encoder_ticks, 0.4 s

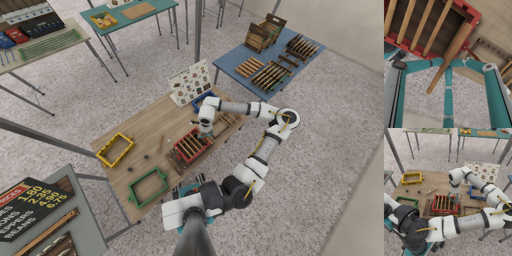R joints 120 56 -111 120 -80 87 -55, 413 -203 208, 2 -8 -100, 44 -90 8, 9, tips 0 -16 200, 7 5 199, -6 5 199. Torso joints 309. Base. Camera 95 -24 1053, 42 -11 -90, -26 -97 0
3417,2681,786,3414,1134,3041,1424,9,0,-16,200,7,5,199,-6,5,199,309,0,0,2048

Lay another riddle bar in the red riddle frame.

3325,2636,765,3357,1059,2964,1422,0,0,-12,199,5,3,198,-4,2,198,309,0,0,2048
